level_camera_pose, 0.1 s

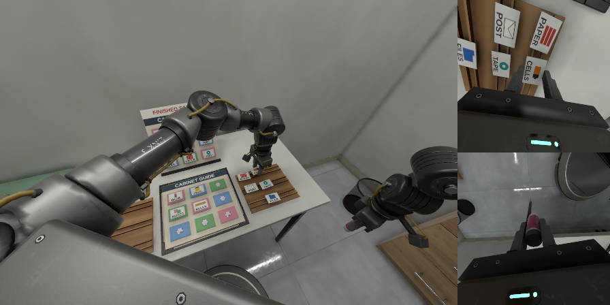R 417 534 174, -1 100 0, -87 -1 -48, 25. L 136 592 445, -1 100 0, -37 0 93, 37. Base. Head 16 47. Camera 637, 0 73 68, 100 0 0
R604633294499600500413499452025 L534648361499600500463500593037 B500500500 E500500

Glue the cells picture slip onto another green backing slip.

R604633294500600500412500452000 L522647357499600500465500594033
